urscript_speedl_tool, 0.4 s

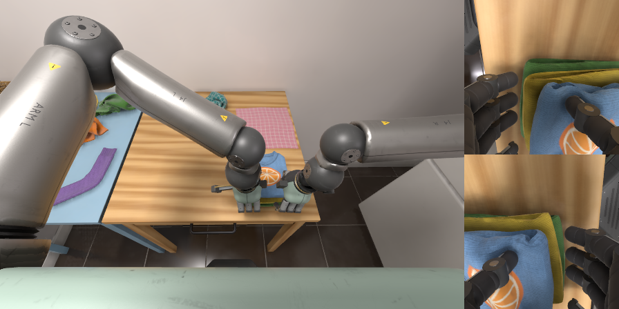R 165 575 250, -11 97 21, -4 21 -98, 48, tips 0 -34 145, 23 32 146, 0 32 146, -23 32 147. L 54 574 250, 13 97 20, -2 -20 98, 48, tips 0 34 145, 23 -32 146, 0 -32 147, -23 -32 147. Base. Head 0 54. Camera 1445, 0 82 58, 100 0 0

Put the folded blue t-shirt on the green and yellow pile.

speedl(in_tool([-0.001, -0.007, -0.053, -0.19, 0.00, -0.01]), a=5) # right
rq_move(157) # right
set_thumb([0.000, 0.000, 0.000]) # right
set_index([0.000, 0.000, 0.000]) # right
set_middle([0.000, 0.000, 0.000]) # right
set_ring([0.000, 0.000, 0.000]) # right
speedl(in_tool([-0.009, 0.004, -0.051, 0.16, 0.01, -0.02]), a=5) # left
rq_move(157) # left
set_thumb([0.000, 0.000, 0.000]) # left
set_index([0.000, 0.000, 0.000]) # left
set_middle([0.000, 0.000, 0.000]) # left
set_ring([0.000, 0.000, 0.000]) # left
set_base([0.000, 0.000, 0.000])
set_head([0.00, 0.00])
